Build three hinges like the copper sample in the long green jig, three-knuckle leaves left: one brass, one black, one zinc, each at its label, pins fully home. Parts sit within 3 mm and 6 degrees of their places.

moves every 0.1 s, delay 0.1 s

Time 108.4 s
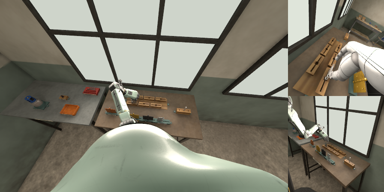C556 R473702382502598521599500489032t519521649i520592650m508552589r487548580e475651291

R500515500
R500517499500501500500
R500514500
R500508500
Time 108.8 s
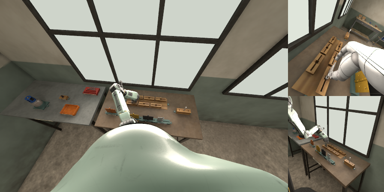C556 R473707382502598521599500488032t519521649i520592650m508552589r487548580e475651291

hold
hold
Rt500502500i500499500
Rt500505500i500495500
Rt500505500
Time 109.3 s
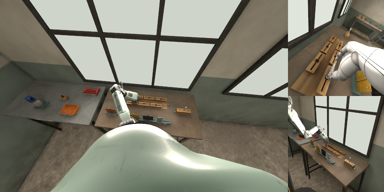C556 R473709382502598521599500488031t519522649i520591650m508552589r487548580e475650291

Rt500505500i500495500
Rt500504500i500495500
Rt500504500
Rt500499500i500499500
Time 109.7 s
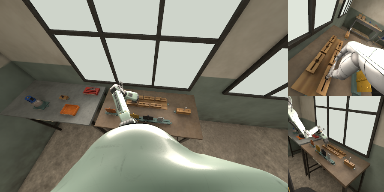C556 R473709382502598521599500488023t520526649i520586650m508552589r487548580e475651291

Rt500504499i500497499m500500499r500500499
Rt501508498i501493498m500500496r500500497
Rr500500496
Rt500508499m500500496
Ri500493499m500500496r500500496
Rm500500496
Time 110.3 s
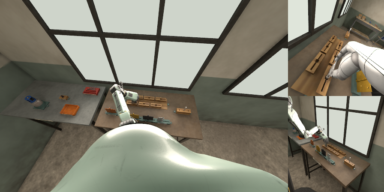C556 R473709382502598521599500488022t520527648i520585649m508552585r487548576e475650291

Rm500500496r500500497
Rm500500496r500501497
R500498500
R500489500m500500497r500501497
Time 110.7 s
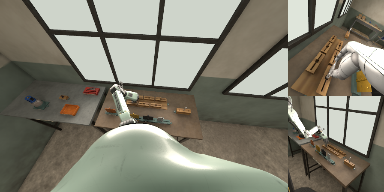C556 R473709382502598521599500488022t519528649i520585650m508552580r487549572e475651291

R500479500
R501476499i501493499m500501498r500501498
R502479498
R506487496m500501499r500502498
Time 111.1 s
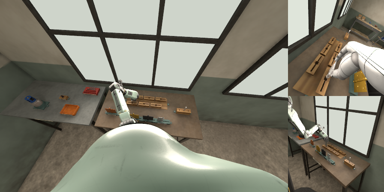C556 R473702382502598521599500488022t519528649i520585650m508553577r487550569e475651291

R512496494
R522500489
R531500483
R541500477
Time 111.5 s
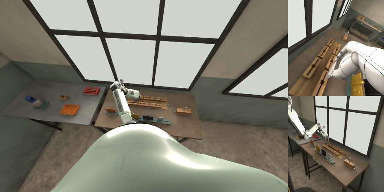C556 R479698379502598521599500488022t519528649i520585650m508554576r487552567e478653287

R549499473
R554500470
R556501469
R557501469499500500500
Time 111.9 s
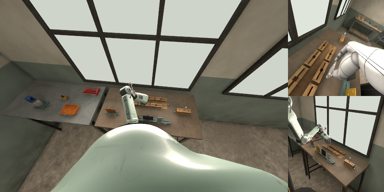C556 R499698367502598521599501488022t519528649i520585650m508554576r487552567e488660273

R558500469
R558500468
R558501468
R557501469
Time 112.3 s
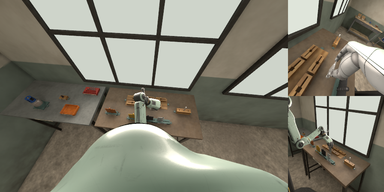C556 R525699353500598520599502489022t519528649i520585650m508554576r487552567e496664258

R554501470
R547501472
R539501475
R527500479
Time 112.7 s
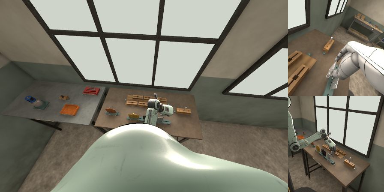C556 R549699340500598520599502489022t519528649i520585650m508554576r487552567e497665247

R515501482
R504505486
R497510490
R495512494
